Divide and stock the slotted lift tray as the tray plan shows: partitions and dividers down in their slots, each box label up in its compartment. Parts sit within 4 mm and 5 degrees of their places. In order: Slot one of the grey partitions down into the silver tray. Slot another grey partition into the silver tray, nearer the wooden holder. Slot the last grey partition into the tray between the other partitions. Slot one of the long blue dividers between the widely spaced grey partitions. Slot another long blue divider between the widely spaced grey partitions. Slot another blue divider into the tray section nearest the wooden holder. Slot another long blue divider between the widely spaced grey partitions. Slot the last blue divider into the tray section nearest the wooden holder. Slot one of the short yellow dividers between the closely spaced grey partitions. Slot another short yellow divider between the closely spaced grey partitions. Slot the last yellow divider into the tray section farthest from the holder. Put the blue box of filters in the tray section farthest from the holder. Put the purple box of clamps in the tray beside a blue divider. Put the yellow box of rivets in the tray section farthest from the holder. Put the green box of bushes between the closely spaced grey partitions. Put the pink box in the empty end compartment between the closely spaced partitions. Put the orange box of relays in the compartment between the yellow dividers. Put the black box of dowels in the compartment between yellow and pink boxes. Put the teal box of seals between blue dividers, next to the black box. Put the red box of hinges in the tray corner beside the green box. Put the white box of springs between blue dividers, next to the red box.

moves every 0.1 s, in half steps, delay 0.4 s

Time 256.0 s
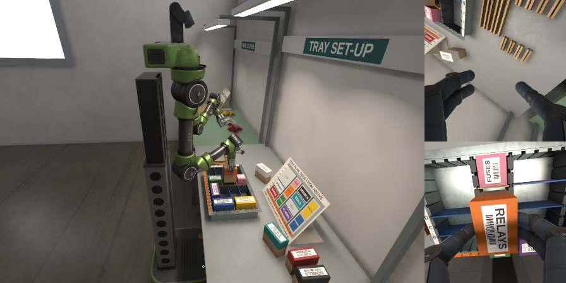C527 R530692536500600499514499401052t500466645i512535646m488535646e467647463 L519666657540584463470550581059t500539645i512462647m488462646e468646593

R498562498
R498548498
R498532498t500514497i500487498m500487498
R498516498t500505499i500496499m500496499
Rt500499500i500501500m500501500
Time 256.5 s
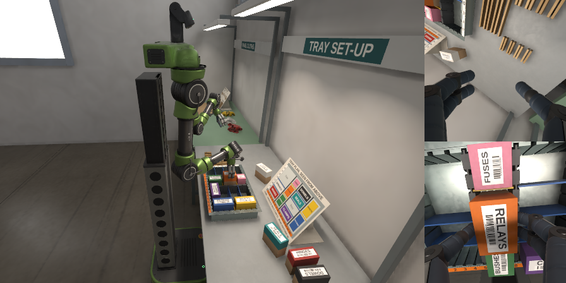C527 R530706536500600499514499401052t500466645i512535646m488535646e467647463 L519666657540584463470550581059t500539645i512462647m488462646e468646593

Rt500498500i500502500m500502500
Rt500497500i500503500m500503500
hold
Rt500498500
Rt500498500i500500501m500500501
Rt500498500
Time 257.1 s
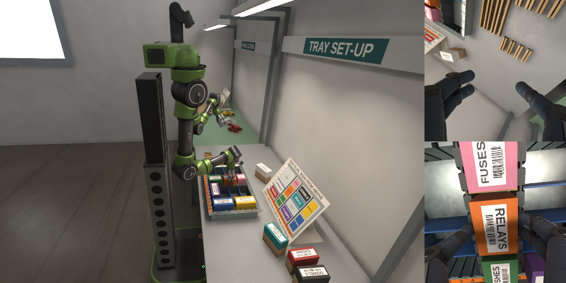C527 R530711536500600499514499401059t500463645i512539646m488539646e467647463 L519666657540584463470550581059t500539645i512462647m488462646e468646593

hold
Rt500499501
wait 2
R498460498
R501426492500502500500t500496500i500504500m500504500
R515424463500510500500t500487500i500513500m500513500
R530450430500520500500t500480500i500520500m500520500
R544476401500528500500t500478500i500523500m500522500
R551490388500532500500t500477500i500519500m500518500
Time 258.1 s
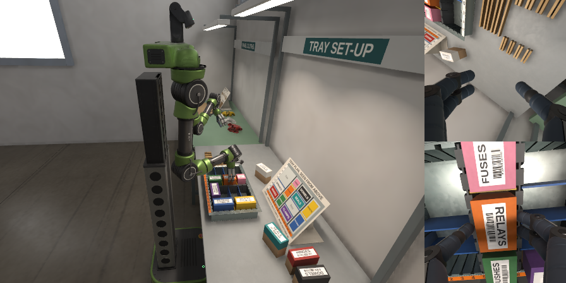C527 R530705536500600500513499401063t500460646i512539647m488539647e466647463 L519666657540584463470550581059t500539645i512462647m488462646e468646593

R554498384500534500500t500485499i500514499m500514499
R554500382498534500500i500508499m500509499
R556500382498534500500i500504499
R556500382498534500500t500499500
R556500382498536498500m500501500
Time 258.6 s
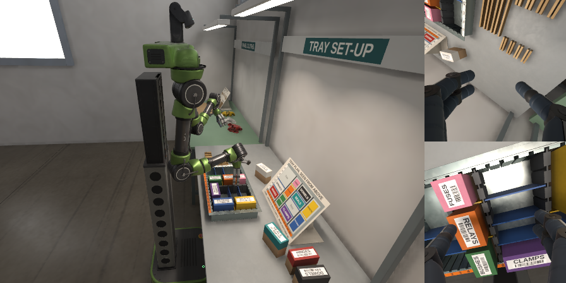C527 R540698515500600501492501400123t500428646i512569647m488568647e460646463 L519666657540584463470550581059t500539645i512462647m488462646e468646593

R554500382498536498500
R554500382498534500500
R556500382498534500500
R556498382498534500500
R556500382498536500500
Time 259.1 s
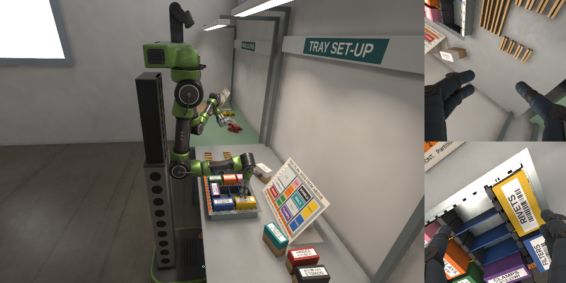C527 R553698489500600501465501406126t500426645i512573647m488573647e461647469 L519666657540584463470550581059t500539645i512462647m488462646e468646593

R556500382498536500500
R556500382498534500500
R556498382498534500500
R556498382498534500500
R556498382498534500500
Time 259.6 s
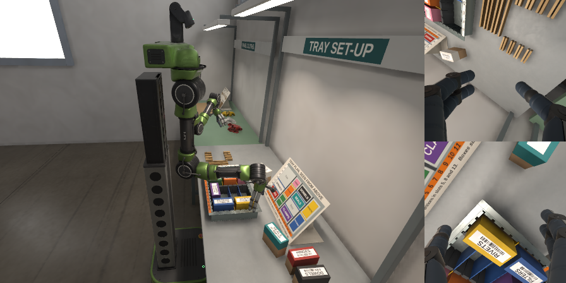C527 R566698462500600501441501419126t500426646i512573646m488573647e473647470 L519666657540584463470550581059t500539645i512462647m488462646e468646593

R554498382498534498500
R554498384498536498500
R554498384498536500500
R556498384498534500500
R556498384498534500500
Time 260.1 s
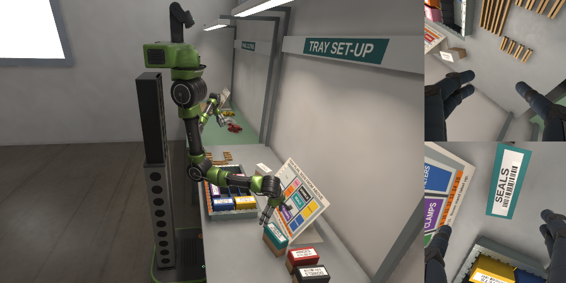C527 R579698435500600501421500438126t500426646i512573646m488573647e488646462 L519666657540584463470550581059t500539645i512462647m488462646e468646593

R554498384498534498500
R553496386498534498500
R553496386498534498500
R553498388498534500500
R549508396498532500500
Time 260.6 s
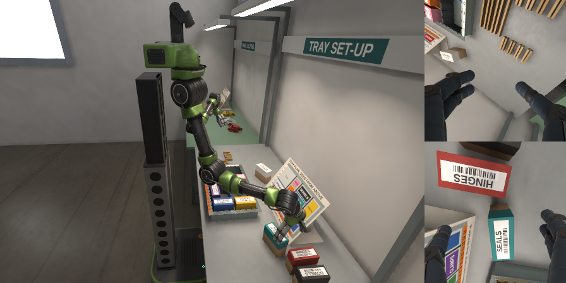C527 R592698408500600501407500462126t500426646i512573646m488573647e504640449 L519666657540584463470550581059t500539645i512462647m488462646e468646593

R541514413498526500500
R524512446498516498500
R510504477
hold
hold
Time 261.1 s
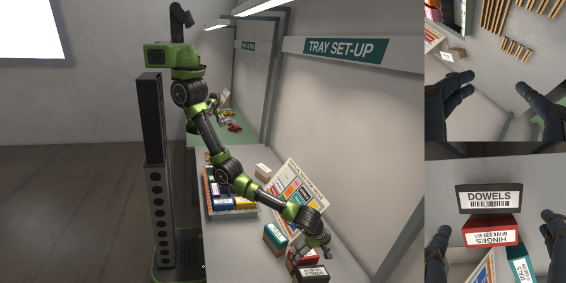C527 R604700384499600501401500487126t500426646i512573646m488573647e520627433 L519666656540584463470550581059t500539645i512462647m488462646e468646593

hold
hold
hold
R500500502
hold
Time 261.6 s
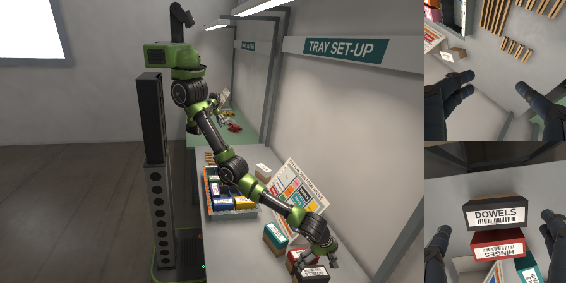C527 R606700381500600500401500490126t500426646i512573646m488573647e522625431 L519666656540584463470550581059t500539645i512462647m488462646e467646593

hold
hold
R496518502
R496538502
R496550500
R498548500t500504500i500495500m500496500
